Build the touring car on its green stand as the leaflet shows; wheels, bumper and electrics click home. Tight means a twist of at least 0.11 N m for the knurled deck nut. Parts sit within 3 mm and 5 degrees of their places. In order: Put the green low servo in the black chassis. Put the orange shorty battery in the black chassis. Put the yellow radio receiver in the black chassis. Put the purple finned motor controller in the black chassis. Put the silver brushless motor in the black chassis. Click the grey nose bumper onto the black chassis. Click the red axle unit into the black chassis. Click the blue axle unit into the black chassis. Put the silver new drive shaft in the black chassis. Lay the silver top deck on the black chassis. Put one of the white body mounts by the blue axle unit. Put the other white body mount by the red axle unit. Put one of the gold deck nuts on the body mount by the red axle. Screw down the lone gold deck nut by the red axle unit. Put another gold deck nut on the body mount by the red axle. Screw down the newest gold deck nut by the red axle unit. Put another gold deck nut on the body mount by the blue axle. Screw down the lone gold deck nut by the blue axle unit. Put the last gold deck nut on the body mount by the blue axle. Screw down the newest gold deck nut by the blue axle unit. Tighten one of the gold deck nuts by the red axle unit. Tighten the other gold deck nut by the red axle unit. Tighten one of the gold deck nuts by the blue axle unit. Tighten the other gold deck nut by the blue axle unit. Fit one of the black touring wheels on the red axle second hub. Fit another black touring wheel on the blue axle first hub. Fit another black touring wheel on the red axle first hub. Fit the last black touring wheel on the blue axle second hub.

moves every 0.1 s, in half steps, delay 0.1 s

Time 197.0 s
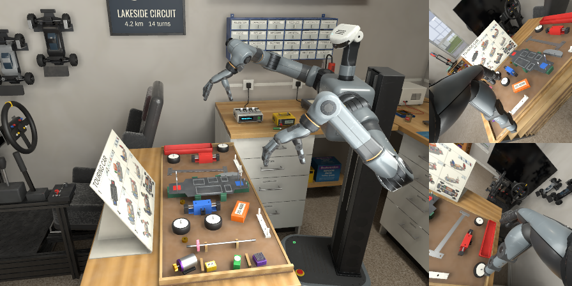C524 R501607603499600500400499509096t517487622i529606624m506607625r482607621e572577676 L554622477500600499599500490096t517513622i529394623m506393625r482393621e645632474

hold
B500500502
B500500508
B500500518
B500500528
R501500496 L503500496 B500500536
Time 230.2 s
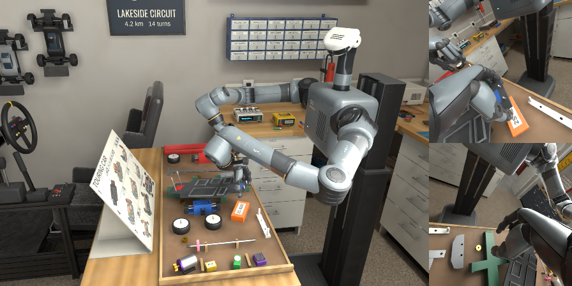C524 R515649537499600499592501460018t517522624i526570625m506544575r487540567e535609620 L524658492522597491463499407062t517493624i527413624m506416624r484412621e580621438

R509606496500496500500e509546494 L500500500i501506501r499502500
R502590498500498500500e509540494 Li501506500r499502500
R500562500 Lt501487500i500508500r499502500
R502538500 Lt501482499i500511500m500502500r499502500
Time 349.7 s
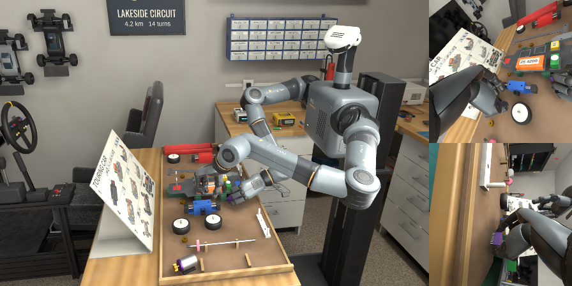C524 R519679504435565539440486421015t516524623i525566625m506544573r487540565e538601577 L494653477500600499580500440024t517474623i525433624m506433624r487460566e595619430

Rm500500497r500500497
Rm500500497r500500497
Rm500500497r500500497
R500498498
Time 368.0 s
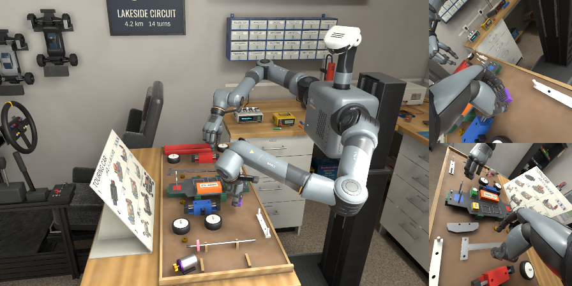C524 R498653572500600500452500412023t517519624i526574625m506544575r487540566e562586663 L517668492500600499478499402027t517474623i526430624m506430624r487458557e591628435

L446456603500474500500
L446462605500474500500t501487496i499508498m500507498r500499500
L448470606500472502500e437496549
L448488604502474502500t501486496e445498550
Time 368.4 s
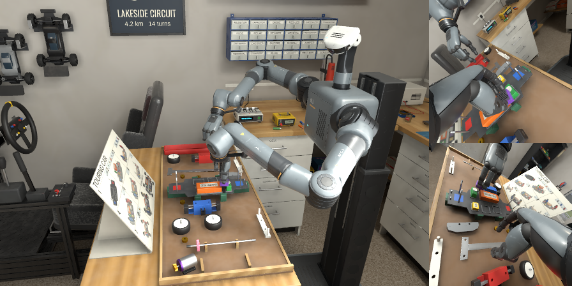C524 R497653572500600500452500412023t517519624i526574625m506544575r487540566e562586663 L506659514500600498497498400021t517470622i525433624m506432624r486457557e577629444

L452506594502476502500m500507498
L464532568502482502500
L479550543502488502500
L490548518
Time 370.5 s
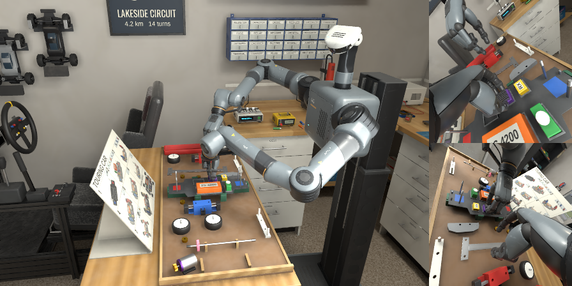C524 R498653572499600500452500412023t517519624i526574625m506544575r487540566e562586663 L496669534499600500513500401021t517472623i525434623m506434623r486457557e567633458

L500504498500500500500t501488497i500505499m500504499
L500502500t500496500i500502500m500502500
Lt500501500i500499500m500500499
Lt500501500i500499500m500499500
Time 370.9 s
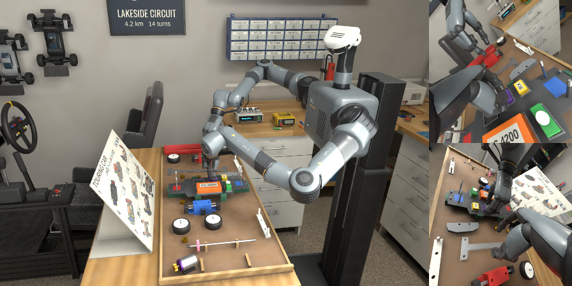C524 R497653572500600500452500412023t517519624i526574625m506544575r487540566e562586663 L496669534499600501513501401022t517472623i525433624m506433623r486457557e567633457

Lt500502500i500498500m500498500
Lt500502500i500498500m500497500
Lt500503500i500497500m500497500
Lt500503500i500498500
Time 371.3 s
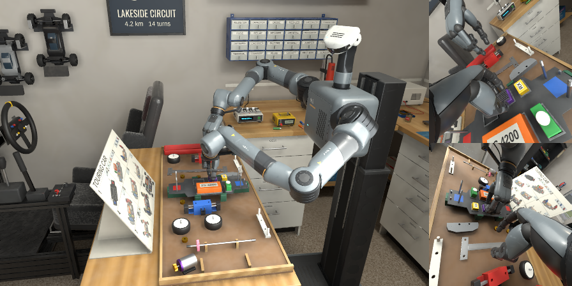C524 R497653572500600500452500412023t517519624i526574625m506544575r487540566e562585663 L496669534499600500513500401027t517474623i526431624m506431623r486457557e567633457

Li500500499
Lt500502500i500501500r500500501
Lt500502500i500499501m500499501r500501505
Lt500503500i500497501m500498501
Li500497501m500498501r500501505
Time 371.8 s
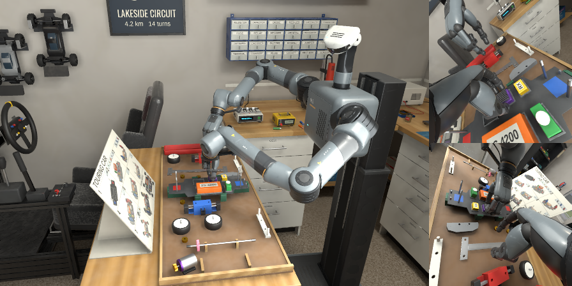C524 R497653572500600500452500412023t517519624i526574625m506544575r487540566e562585663 L496670534499600500513500401032t517478623i526430624m506429624r487458559e567633457

Lm500498501r500501505
hold
L502498500i500499500r500501504
L502486500r500501502
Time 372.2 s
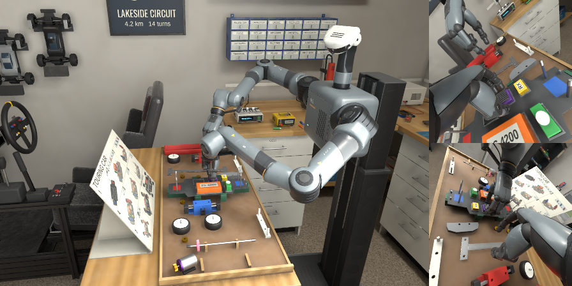C524 R497653572500600500452500412023t517519624i526574625m506544575r487540566e562585663 L496669534499600500513500401036t517480623i526427625m506427625r487459565e567633457

L501474496t500503501i500497500m500497500
L497466485500498500500t500507501i501493500m500493500
L496468469500496502500
L492476437499494504500t500504500
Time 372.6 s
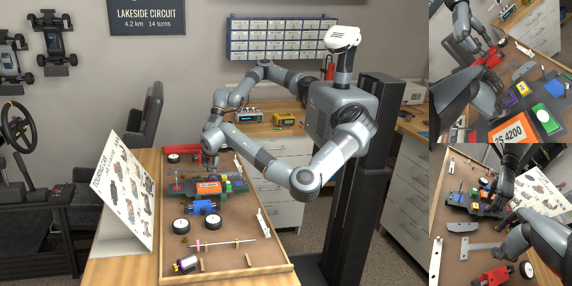C524 R497653572500600500452500412023t517519624i526574625m506544575r487540566e562585663 L496664532499600500514500401045t517484624i526423625m506423625r487460567e567632456

L486484407499490506500
L483490384498488508500
L483494374498488508500
L481498372496486507500
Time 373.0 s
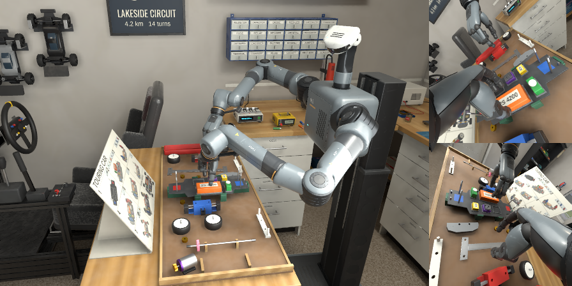C524 R497653572500600500452500412023t517519624i526574625m506544575r487540566e562585663 L492661507493600499522501403050t517486624i527420625m506420625r487460567e576629445

L481498374496486507500
L481500372496486507500
L481502372496486507500
L481504372496486507500e528480475
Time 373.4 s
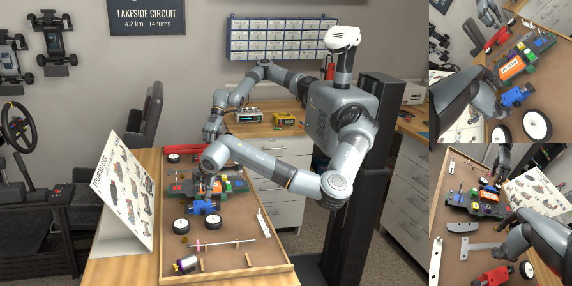C524 R497653572500600500452500412023t517519624i526574625m506544575r487540566e562585663 L488661483488599496531500405050t517486624i527420625m506420625r487460567e582627439

L481504372496486509500
L481504372494486509500
L483506374494486507500
L483510374494486507500
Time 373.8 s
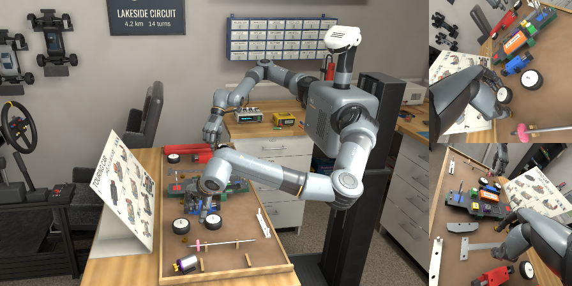C524 R498653572500600500452500412023t517519624i526574625m506544575r487540566e562586663 L484662455483598492541500409050t517486624i527420625m506420625r487460567e586623435

L480512376494486507500
L482514388494488507500
L486518405494490507500
L490520437
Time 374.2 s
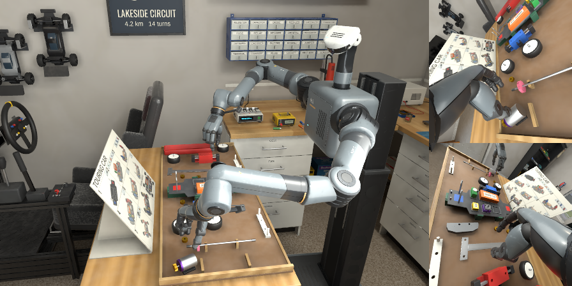C524 R497653572500600500452500412023t517519624i526574625m506544575r487540566e562586663 L480664429479597487549499413050t517486624i527420625m506420625r487460567e584621436

L494520468498496502500
L498512489
hold
hold
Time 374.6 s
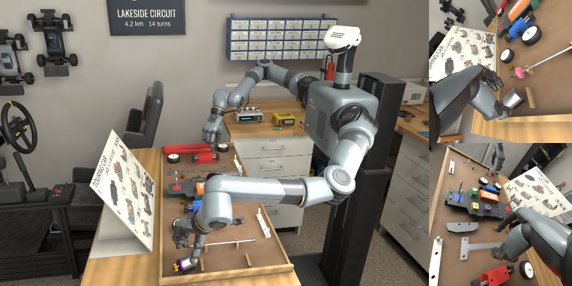C524 R497653572500600500452500412023t517519624i526574625m506544575r487540566e562586663 L479668423478597486551499414050t517486624i527420625m506420625r487460567e581621437

hold
L498514502
L497530504500500502500
L497536504
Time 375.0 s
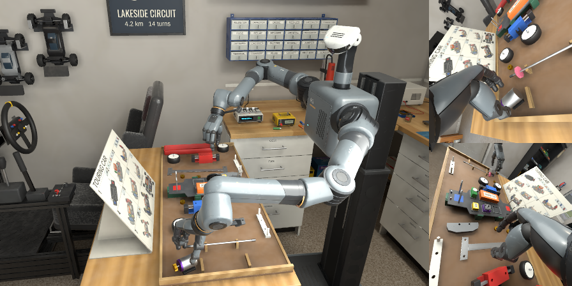C524 R498653572500600500452500412023t517519624i526574625m506544575r487540566e562586663 L478670423478596485551499414050t517486624i527420625m506420625r487460567e581621437

L500534502
L500528500
L500524500
hold
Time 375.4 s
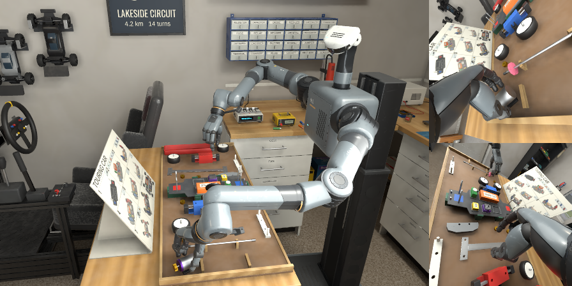C524 R497653572500600500452500412023t517519624i526574625m506544575r487540566e562586663 L478677423477596485551499414050t517486624i527420625m506420625r487460567e581624439

L500504500
hold
Lt500493500i499505500m500506500
Lt500487500i499511500m500511500
Li499512500m500512500
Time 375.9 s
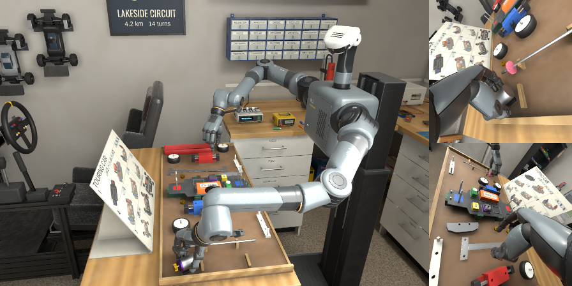C524 R497653572500600500452500412023t517519624i526574625m506544575r487540566e562586663 L478678423477596485551499414040t517481624i526424625m506425625r487460567e580625439

Lt500496499i500502500m500502499
Lt501489497i500503499m500504498r500500498
Lt502476493i499508498m500509496r500500497
Lt503471490i499513496m500514495
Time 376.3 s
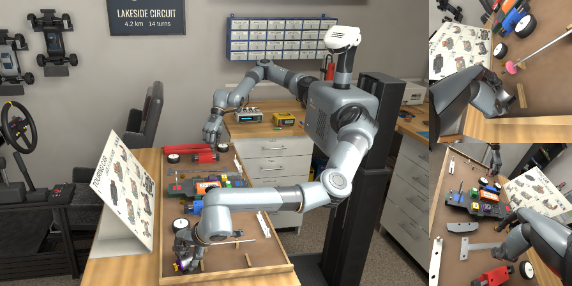C524 R497653572500600500452500412023t517519624i526574625m506544575r487540566e562586663 L478678423477596485551499414031t517476623i526428625m506428624r487460566e580625439

Li499514496r500500497
Lt503472490i499517496m500517494r500500497
hold
Lr500500497
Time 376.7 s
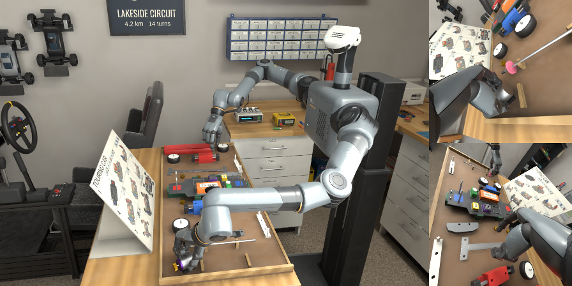C524 R497653572500600500452500412023t517519624i526574625m506544575r487540566e562586663 L478678423477596485551499414029t517474623i526429624m506428624r487460562e580625439

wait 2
Lr500499498
hold
L502496500
Lt502471490r500499498
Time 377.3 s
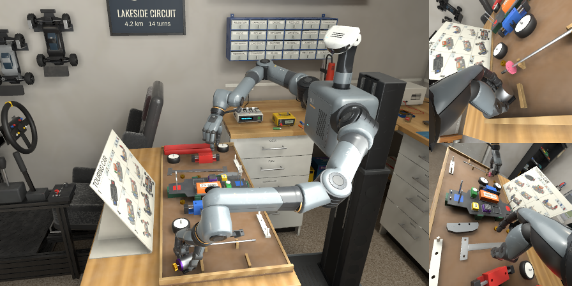C524 R497653572500600500452500412023t517519624i526574625m506544575r487540566e562586663 L478678423477596485551499414029t517474623i526429625m506429624r487459558e580625439

hold
L500498502
hold
L500496500
L500486500
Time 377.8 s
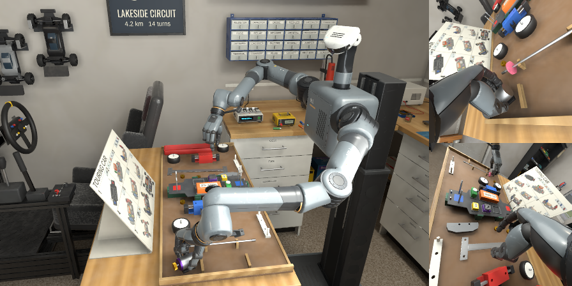C524 R497653572500600500452500412023t517519624i526574625m506544575r487540566e562586663 L478678423477596485551499414029t516474623i526430625m506429624r487458556e581625439

L502472502
L506454509500504500500e513482484
L516440520500508500500
L532442543500518500500
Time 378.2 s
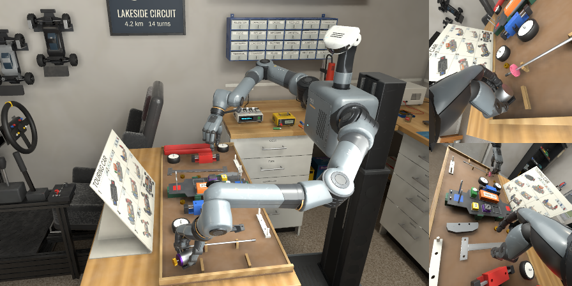C524 R497653572500600500452500412023t517519624i526574625m506544575r487540566e562586663 L479671424477596485550499413029t516474623i526430625m506429624r487458556e583622436

L549458569500528500500
L560476588500534500500
L567490595500538498500
L568502599500540498500
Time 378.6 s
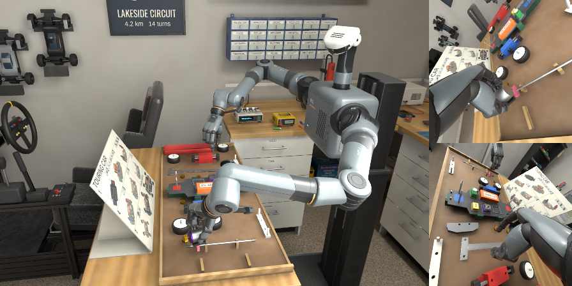C524 R497653572500600500452500412023t517519624i526574625m506544575r487540566e562586663 L488663437475596489534499406029t516474623i526430625m506429624r487458556e592622432

L566508599502542498500e537502489
L566514599502540498500
L566518597502540500500t504471490r500499500
L566522597500540500500
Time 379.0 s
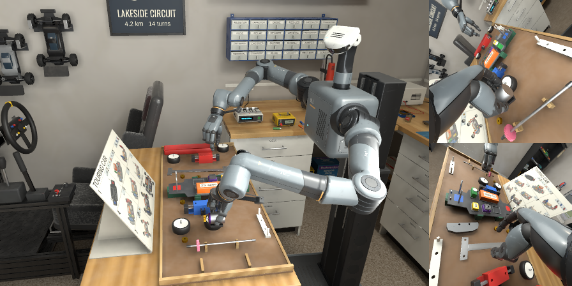C524 R497653572500600500452500412023t517519624i526574625m506544575r487540566e562586663 L502665459473596497505498400029t516474623i526430625m506429624r487458556e600623429

L566522597500540498500
L564526597502540498500
L561530592502538498500
L553530580500532500500
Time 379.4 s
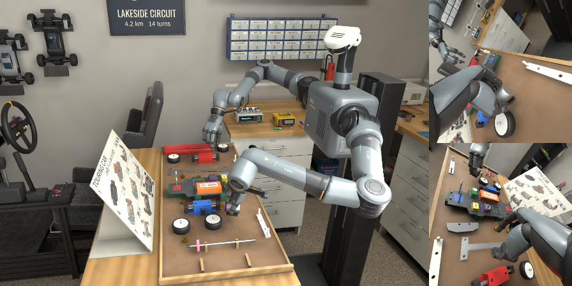C524 R497653572500600500452500412023t517519624i526574625m506544575r487540566e562586663 L516670480474596505476499403029t517474623i526430625m506429624r486457556e604626430

L544530564500526500500
L528528542502516498500
L513522519502508498500
L505512507
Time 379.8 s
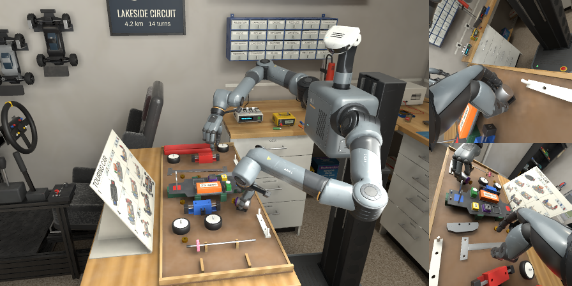C524 R498653572500600500452500412023t517519624i526574625m506544575r487540566e562586663 L526676494475596510458499409029t517474623i526430625m506429624r486457556e604630432

hold
L500500500
hold
hold
L500500500t503478493i499512497m500512496
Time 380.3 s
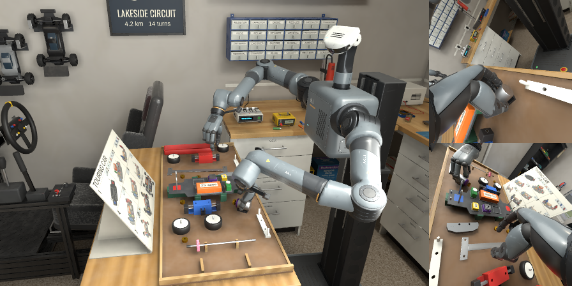C524 R497653572500600500452500412023t517519624i526574625m506544575r487540566e562586663 L526678495476596511457500410029t517474623i526430625m506429624r486457556e604631432

Lt501492498i500504499m500504499
Lt500501500i500499500m500499500
Lt500501500
Lt500501500i500498500m500498500
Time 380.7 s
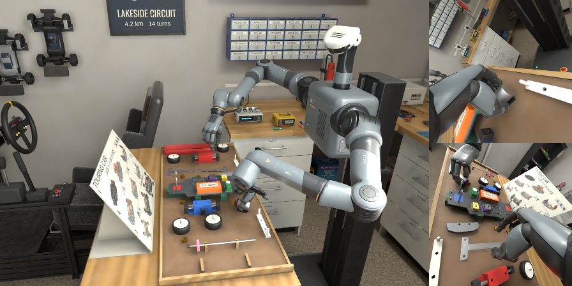C524 R497653572500600500452500412023t517519624i526574625m506544575r487540566e562586663 L526678495476596511457500410032t517477623i526428625m506428624r486457556e604631432

Lt500501500i500498500m500498500
Lt500505500i500495500m500495500r500501502
Lt500506500i500497500m500496500r500501505
Lt500504500m500499500r500501505
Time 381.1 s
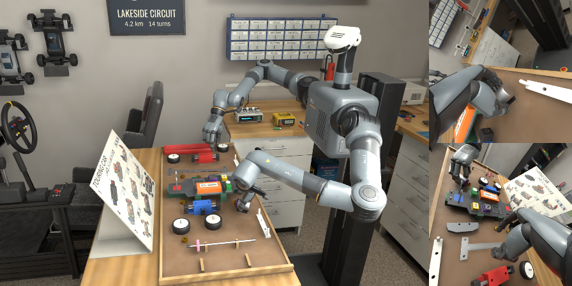C524 R497653572500600500452500412023t517519624i526574625m506544575r487540566e562586663 L526678495476596511457500410039t517480623i526425625m506424624r486458557e604631432

Lr500501505
Lr500501505
Lr500501504
Lr500501503
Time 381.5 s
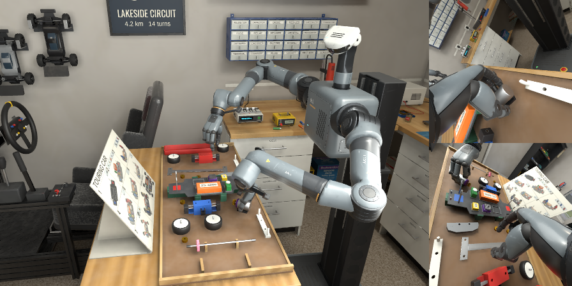C524 R497653572500600500452500412023t517519624i526574625m506544575r487540566e562586663 L526678495476596511457500410042t517483623i526424625m506424624r487459564e604631432

hold
Lr500500501
L500498500r500500501
L500486500
L500472500
L502460500
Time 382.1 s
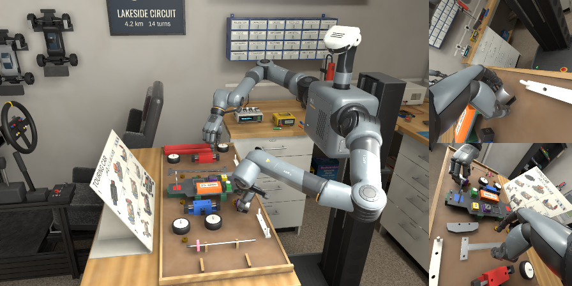C524 R497653572500600500452500412023t517519624i526574625m506544575r487540566e562586663 L526677495476596511457500410042t517483623i526424625m506424624r487460567e603631432

L502452500498500500500
L500462502491500494500
L497478504484498487500t500503500i500497500m500497500
L497490505478496479500t500504500i500496500m500496500
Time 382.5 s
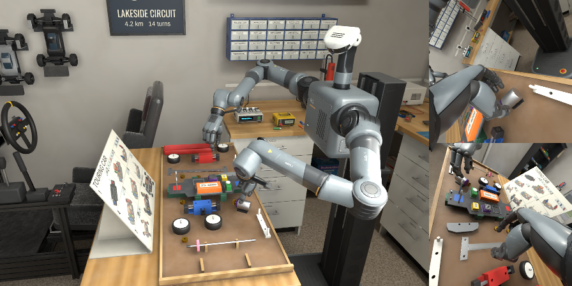C524 R498653572500600500452500412023t517519624i526574625m506544575r487540566e562586663 L526668495477597508457498410042t517483623i526424625m506424624r487460567e602627431

L496494507472494476500
L497500505477494481500
L499504504486496489500
L500504500493498494500
